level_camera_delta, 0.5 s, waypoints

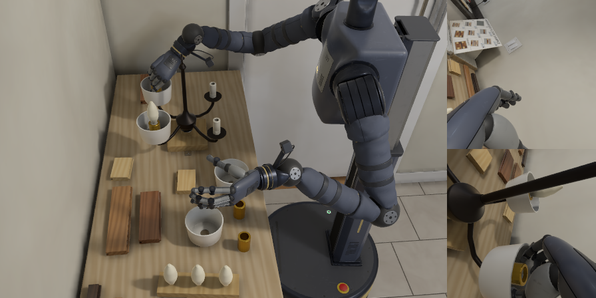R -231 895 1247, -54 82 21, -37 0 -93, 28, tips 15 16 124, 15 76 125, 7 44 67, -10 41 59, -22 41 53. L -44 765 707, -95 -13 27, 27 1 96, 96, tips 15 12 123, 21 -106 124, 4 -106 125, -13 -107 122, -28 -104 102. Base. Camera 1894, 0 69 72, 100 0 0

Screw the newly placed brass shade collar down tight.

R501504500498500494501t500499500i500501500m500500507r500499506l500499505 B500500500
